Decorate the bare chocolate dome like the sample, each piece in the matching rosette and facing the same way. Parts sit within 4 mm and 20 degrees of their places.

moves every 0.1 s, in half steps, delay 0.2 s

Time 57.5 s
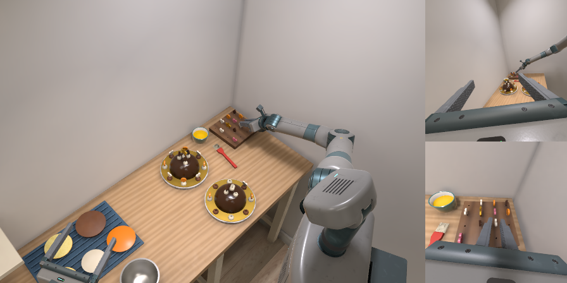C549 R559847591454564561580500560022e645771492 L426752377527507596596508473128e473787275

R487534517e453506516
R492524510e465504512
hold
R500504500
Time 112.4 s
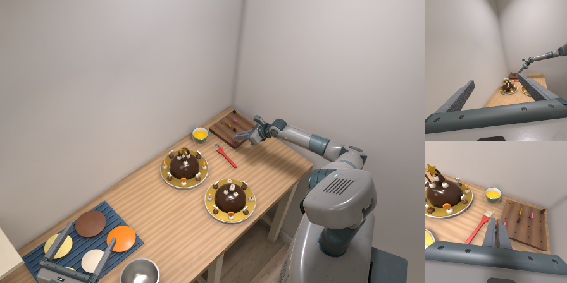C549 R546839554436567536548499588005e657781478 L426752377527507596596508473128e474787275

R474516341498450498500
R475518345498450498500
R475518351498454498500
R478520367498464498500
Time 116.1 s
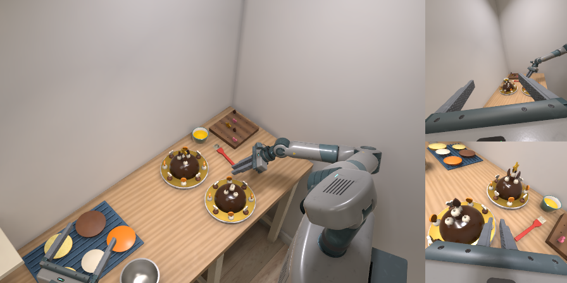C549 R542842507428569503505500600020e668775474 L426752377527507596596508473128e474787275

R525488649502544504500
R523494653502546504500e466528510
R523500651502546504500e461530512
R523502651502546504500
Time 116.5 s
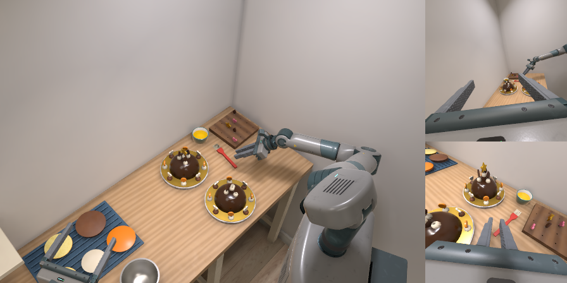C549 R546838530429568520528501596020e667776473 L426752377527507596596508473128e473787275

R521504651504546504500
R519508649504546502500
R517510647504546502500
R514514633504540502500
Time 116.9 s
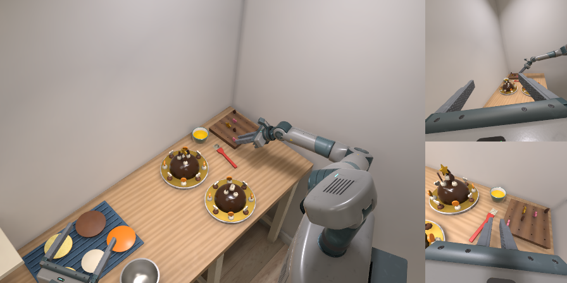C549 R549838554434566537550501587020e660780476 L426752377527507596596508473128e473787275

R512516616502530502500
R506516588502520500500
R503514560502512500500
R500512534
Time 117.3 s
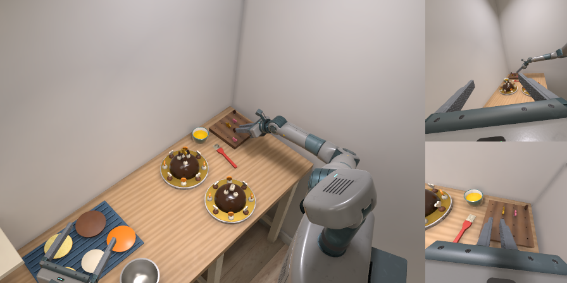C549 R551841575442565550566501575020e650786479 L426752377527507596596508473128e474787275

hold
hold
hold
hold
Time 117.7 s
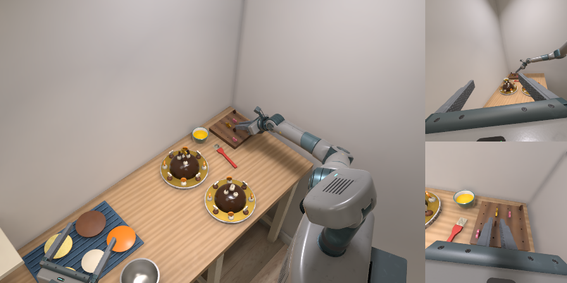C549 R551843581444564552568500573020e644786481 L426752377527507596596508473128e474787275

R494512504
R486528511
R481540515
R479544517500500500494
R483536513
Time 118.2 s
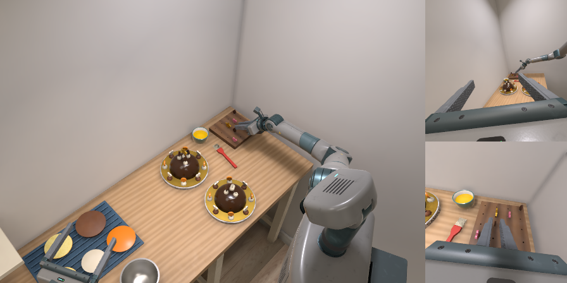C549 R550845582444564553569500573020e642787482 L426752377527507596596508473128e474787275

R490526508
R496512504
hold
hold
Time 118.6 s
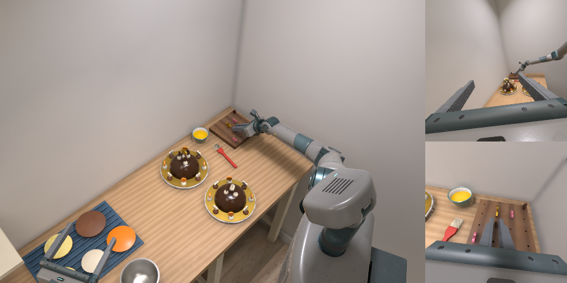C549 R547851584444564552569500573014e636789483 L426752377527507596596508473128e474787275

R500498498500500500492
hold
hold
hold
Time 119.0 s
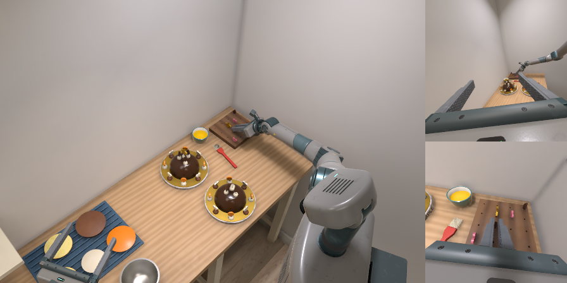C549 R547852585444564552569500573005e635789483 L426752377527507596596508473128e474787275

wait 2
R502482498
R502462496
R502432496
R499408488502498500500
R494402464500492500500
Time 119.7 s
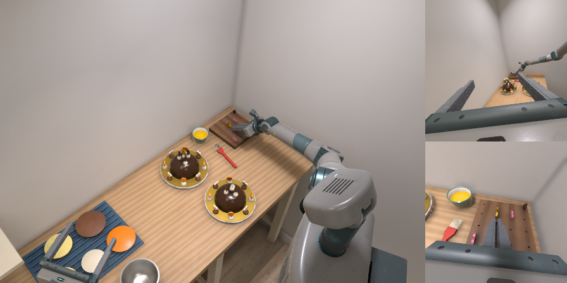C549 R547852585444564552569500573005e636789484 L426752377527507596596508473128e474787275

R489408432500488500500
R483426397500482500500
R480442371500480500500
R481458355500476500500
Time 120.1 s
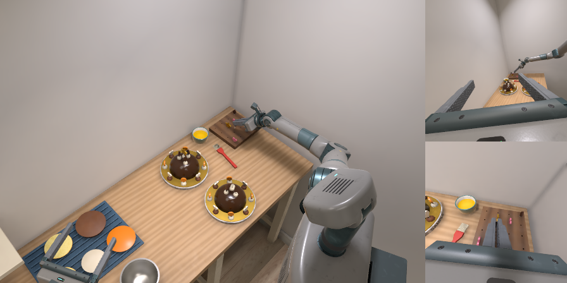C549 R546837581443564551567500574005e643784484 L426752377527507596596508473128e474787275

R483468347500476500500
R485474345500476502500
R486478342500476502500
R488482340500476502500e550506454
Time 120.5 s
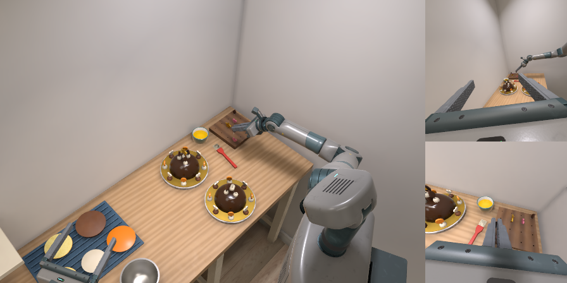C549 R543830561438565545558500581005e653784479 L426752377527507596596508473128e474787275

R488484340500476500500
R490486340500474500500
R492488340498474500500
R494490340498474500500
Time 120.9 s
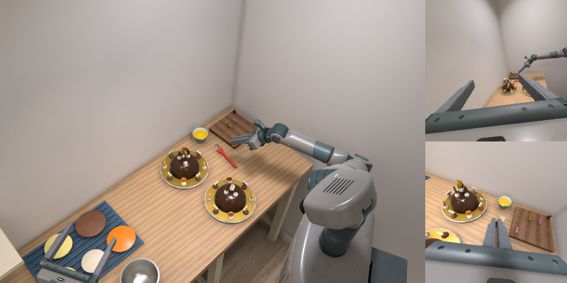C549 R542828540433564538549500587005e661785470 L426752377527507596596508473128e474787275

R494492340498476502500e536506454
R496494342500476502500
R499498348500478500500
R501500364500482500500
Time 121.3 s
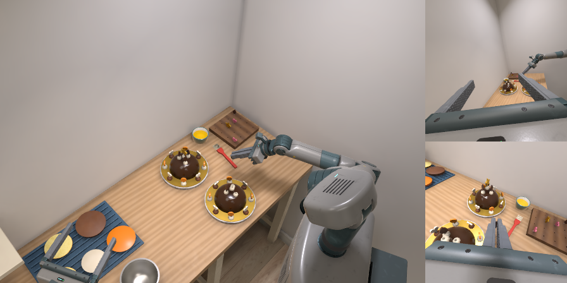C549 R540826516429565529538500593005e668787463 L426752377527507596596508473128e473787275

R503504386500486500500
R502508418
R501512446e505512476
R501510470
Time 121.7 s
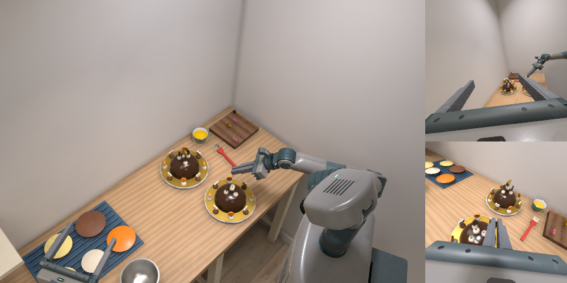C549 R540826494427564522528499596005e672789454 L426752377527507596596508473128e473787275

R501506484498498500500
hold
hold
hold
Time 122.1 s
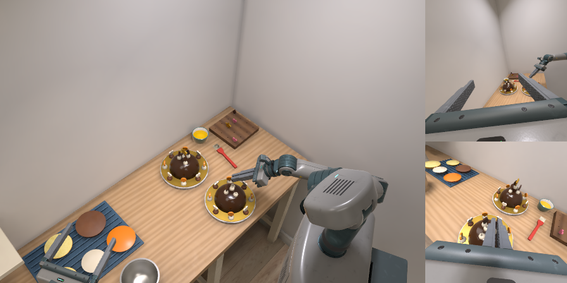C549 R540828485426564519525500597005e673791451 L426752377527507596596508473128e473787275

hold
hold
R502498500
R504500500
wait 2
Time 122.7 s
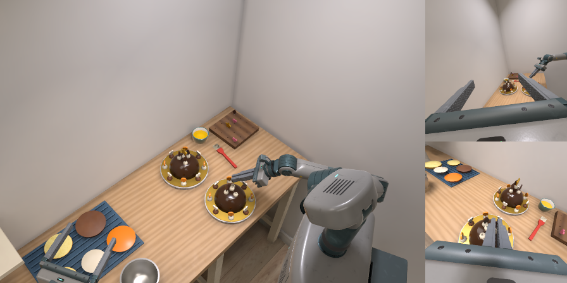C549 R540828485426564519525500597005e673790451 L426752377527507596596508473128e473787275

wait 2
R500502500
R500508500
R500512498
R502514498
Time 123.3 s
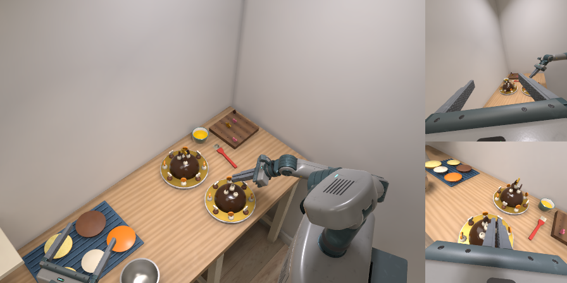C549 R541828485426565519525500597005e673790451 L426752377527507596596508473128e473787275

R502514498
R502514498
R502514498
R502514498
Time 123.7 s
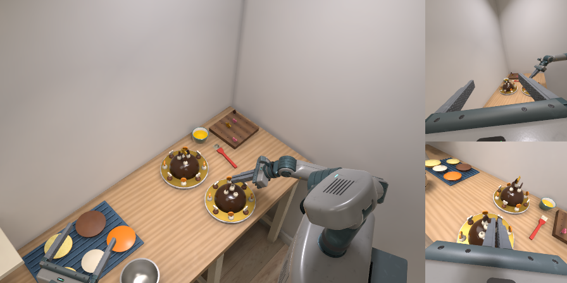C549 R540831485426564519525500597005e673791451 L426752377527507596596508473128e473787275

R502510498
R502506500
hold
hold
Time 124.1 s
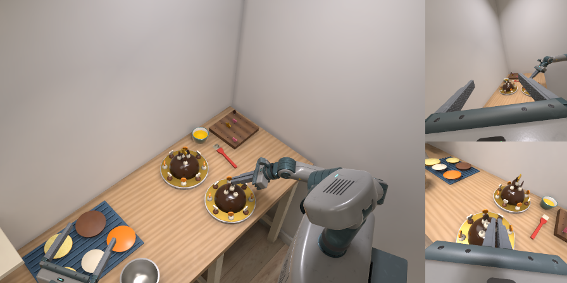C549 R540833485426564519525500597005e673792450 L426752377527507596596508473128e473787275

R502498498
hold
R502498498500500500509
hold
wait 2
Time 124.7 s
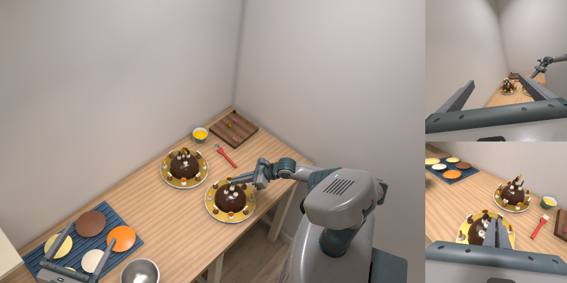C549 R540833485426564519525500597005e673792449 L426752377527507596596508473128e473787275

hold
R504490498
R510476496
R516458497
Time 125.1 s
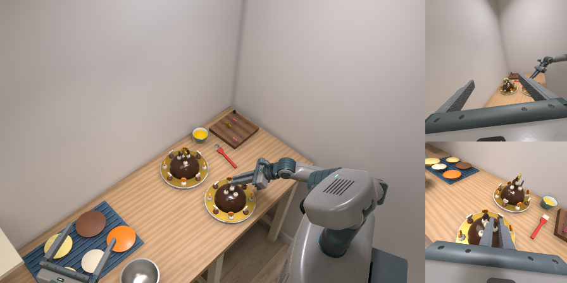C549 R541833485426565519525500597014e673792449 L426752377527507596596508473128e473787275

R522442499500502500500
R525438521500506502500e519466517
R527446553502510502511
R524464591502516502500
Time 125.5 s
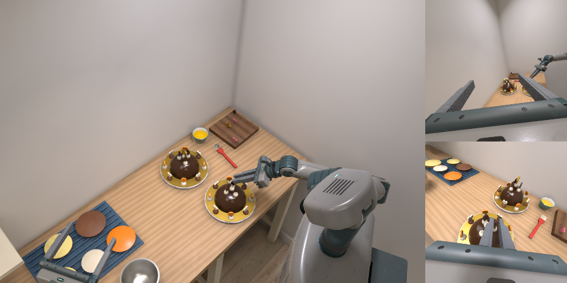C549 R542829485426565519525500597014e674790450 L426752377527507596596508473128e473787275

R520480619502522500500
R517496637500526502500e478502533
R515504645500530502500e468510534
R513510648500532502500e461516532
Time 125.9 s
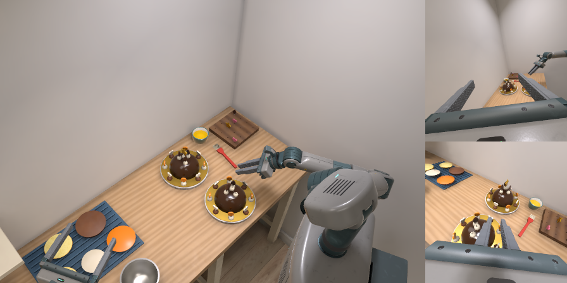C549 R546822496427564524531500595025e676785454 L426752377527507596596508473128e473787275

R513514648502532502500e453524530
R511516646502532500500e447528533
R511520646502532500500e442528535
R511520646502532500500e438528537
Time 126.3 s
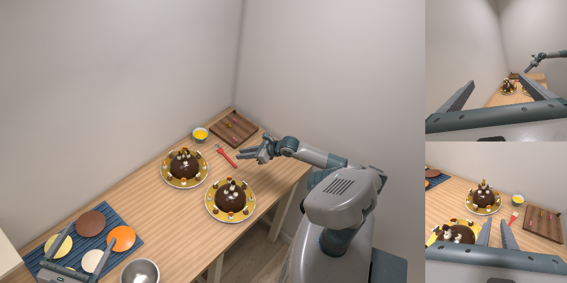C549 R547823518431563535546501589025e671787459 L426752377527507596596508473128e473787275

R509522646502534500500e434526539
R509522646502534500500e428526539
R509522646502534502500
R509522646502532502500
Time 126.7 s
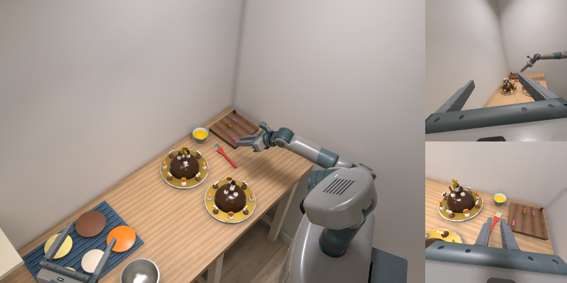C549 R549827541438563546560500580025e662790464 L426752377527507596596508473128e473787275

R509524646502532500500
R509524646502532500500
R509526644502532500500
R509526644502532500500
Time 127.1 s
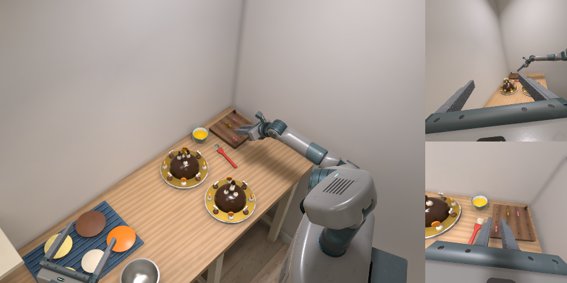C549 R550831564446562556573501569025e651794471 L426752377527507596596508473128e474787275

R507526644502532500500
R507526640502532500500
R504528636502530500500
R504526624502524500500
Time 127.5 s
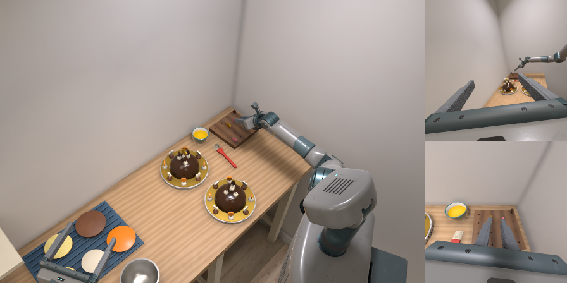C549 R551835587456562565583501556025e636795478 L426752377527507596596508473128e474787275

R503526606502516500500
R502520580502510498500
R501518554
R499512530
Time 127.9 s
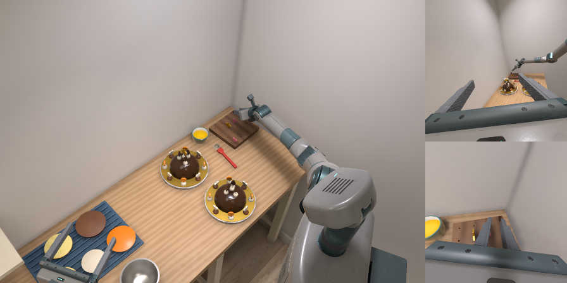C549 R551840605464562570589501545025e618792487 L426752377527507596596508473128e474787275

hold
hold
hold
hold
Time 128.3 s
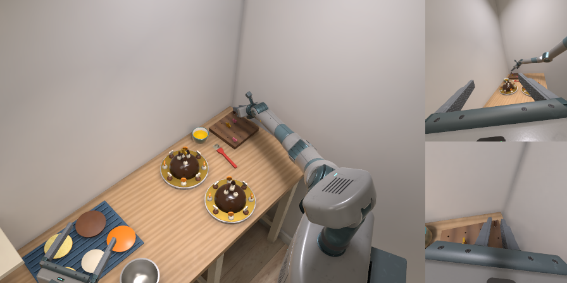C549 R551843615467562571591500542025e610788490 L426752377527507596596508473128e474787275

hold
hold
hold
R500494496
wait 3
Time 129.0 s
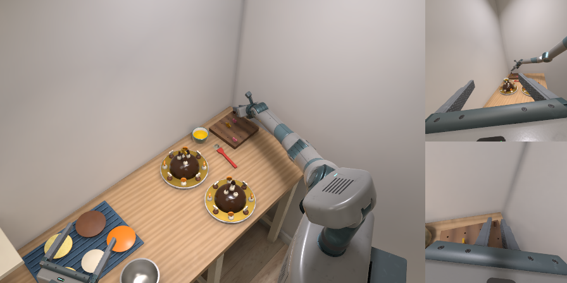C549 R551843615467562571591500542025e610788491 L426752377527507596596508473128e474787275

R500498498
R496508504
R493520514
R489530521
R489534523500500502497
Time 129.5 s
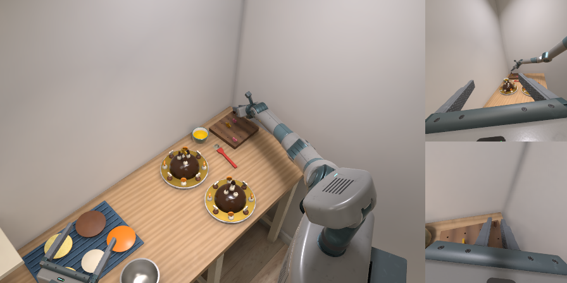C549 R550844615467562571591500542025e609788491 L426752377527507596596508473128e474787275

R491528516
R496520510500502500497
R500512504
R502508500500502500497
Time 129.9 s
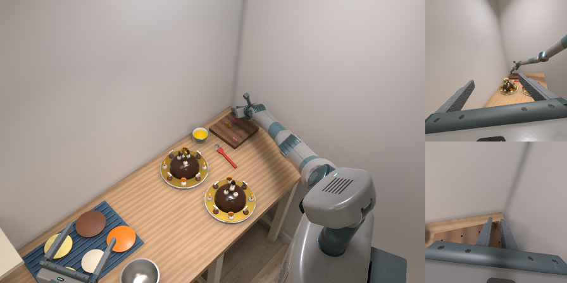C549 R549849619466562571591501542019e601784493 L426752377527507596596508473128e474787275

R502506496
R500504496500500500497
R500502496
hold
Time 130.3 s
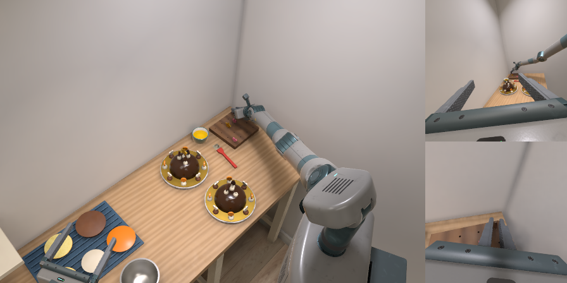C549 R549851620467562572591500541013e596783494 L426752377527507596596508473128e474787275

hold
R502496494502500500497
hold
R502496494500500500497
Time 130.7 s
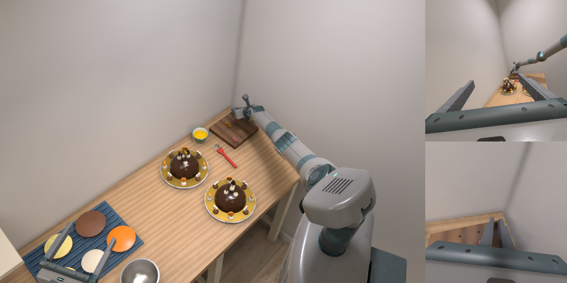C549 R548852620467562571591500542010e595782495 L426752377527507596596508473128e474787275

hold
R502496496500500500497
hold
hold
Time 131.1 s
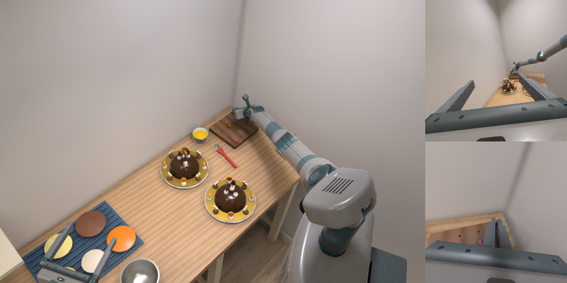C549 R548852620467562572591500542005e596782495 L426752377527507596596508473128e474787275

R502496496500500500509
hold
hold
hold
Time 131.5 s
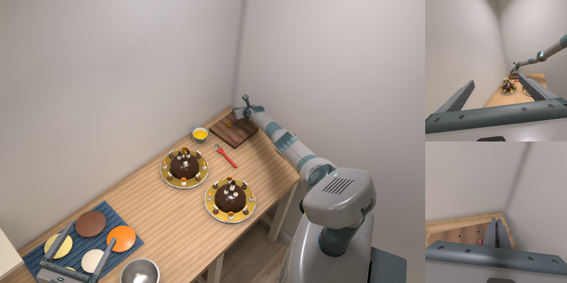C549 R548852620467561572591500542005e595782495 L426752377527507596596508473128e474787275

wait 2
R502480494
R502462494
R502426494500498500500
R502396490500494502500
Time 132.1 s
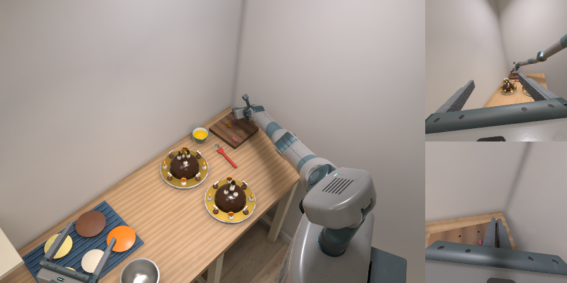C549 R548852620467562572591500542005e596782495 L426752377527507596596508473128e474787275

R503374472502484502500
R502370448502472502500
R498384418502460502500e636486490
R493402396502452502500
